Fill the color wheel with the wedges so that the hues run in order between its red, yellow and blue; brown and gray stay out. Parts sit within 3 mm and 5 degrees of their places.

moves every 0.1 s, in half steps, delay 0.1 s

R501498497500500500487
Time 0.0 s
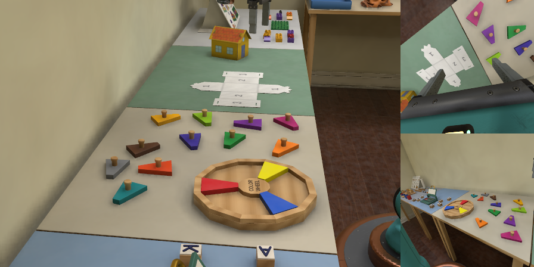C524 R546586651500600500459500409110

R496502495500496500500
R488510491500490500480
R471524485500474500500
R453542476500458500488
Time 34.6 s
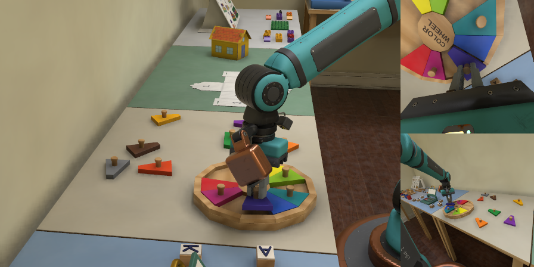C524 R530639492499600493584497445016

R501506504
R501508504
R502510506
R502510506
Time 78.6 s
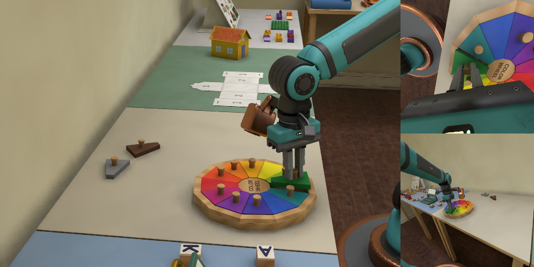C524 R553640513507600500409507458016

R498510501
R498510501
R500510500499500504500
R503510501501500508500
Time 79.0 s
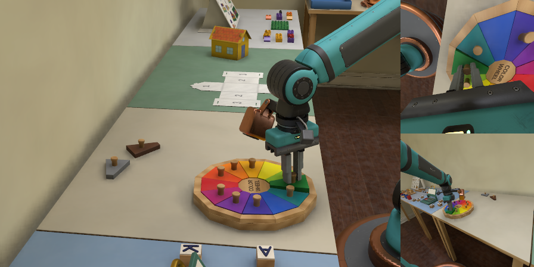C524 R553642513507600500409506458016

R503512501500500513500
R503510501500500513500
R503506501
hold
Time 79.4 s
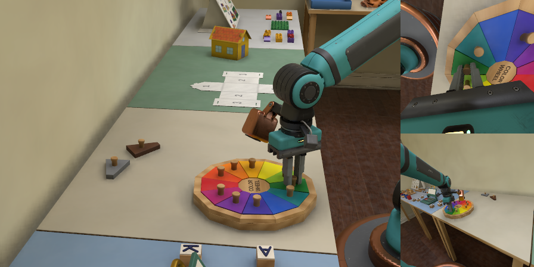C524 R553644513500600500409500458016

hold
hold
R502500499500502500518
hold
hold
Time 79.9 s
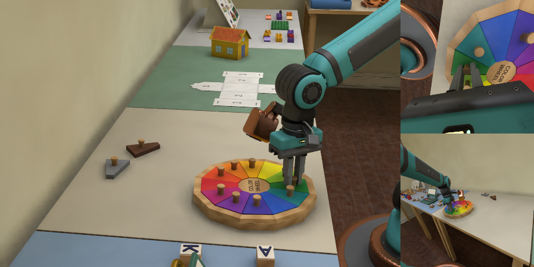C524 R553644513500600500409500458028

hold
R503480501
R503452501
R506418500
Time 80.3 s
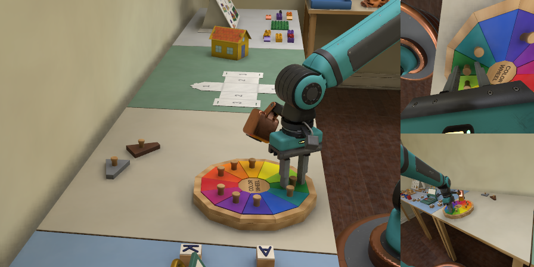C524 R553643513500600500409500459034

R509396497
R526380489500500500520
R548368479
R565372473500498500530
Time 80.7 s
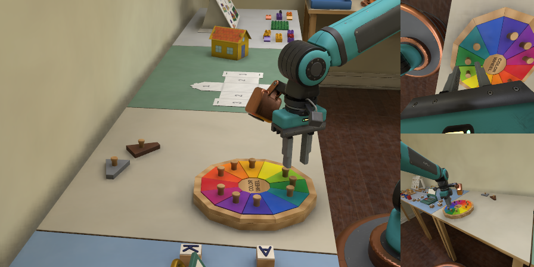C524 R555626512500600500409500459054

R569390473
R556422478500500500516
R537452485
R518476491
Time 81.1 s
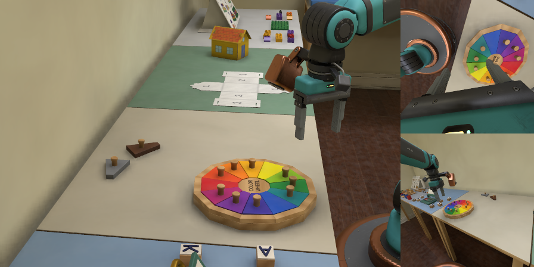C524 R565609508499600500409499459090

hold
R504496499
hold
hold
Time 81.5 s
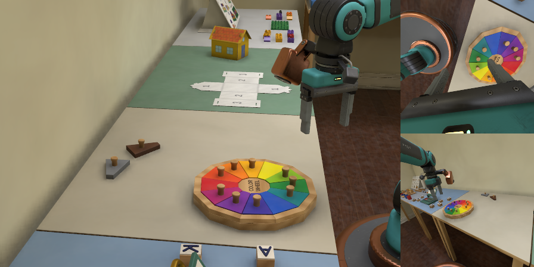C524 R567607507500600500409500459090

hold
hold
hold
hold
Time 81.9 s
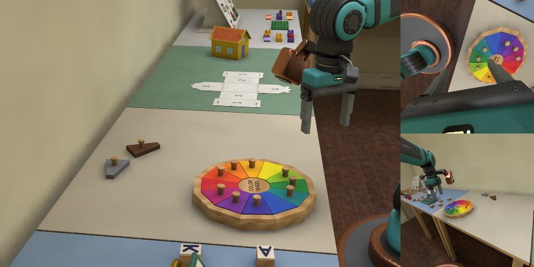C524 R567607507500600500409500459090

hold
hold
hold
hold
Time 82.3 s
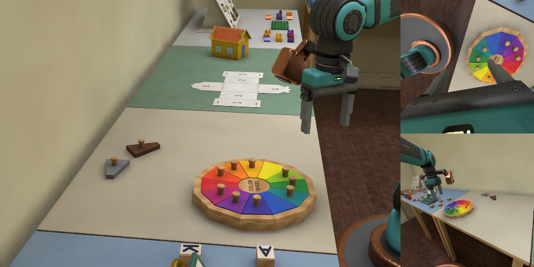C524 R567607507500600500409500459090

done
